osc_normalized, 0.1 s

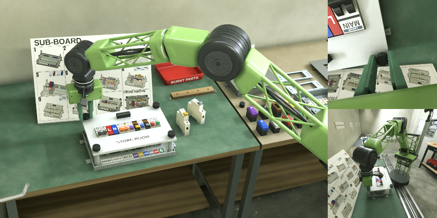R 1070 204 79, 0 0 -100, 59 81 0, 23. Base. Camera 176 1213 1165, 40 -68 -61, -84 -54 5

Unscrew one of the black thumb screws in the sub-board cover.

[0.000, 0.000, 0.000, 0.000, 0.000, 0.237, 0.81, 0.000, 0.000, 0.000]
